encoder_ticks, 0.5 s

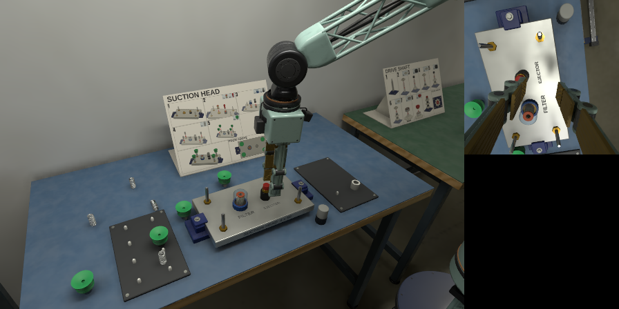R joints 31 35 88 0 57 -11, 742 -434 154, 1 0 -100, 35 94 0, 58. Torso joints 24. Base. Camera 1161 93 707, -39 -72 -57, -88 47 1
2406,2447,3044,2051,2695,1921,58,24,0,0,2048

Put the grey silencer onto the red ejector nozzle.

2405,2398,3142,2052,2651,1517,58,24,0,0,2048
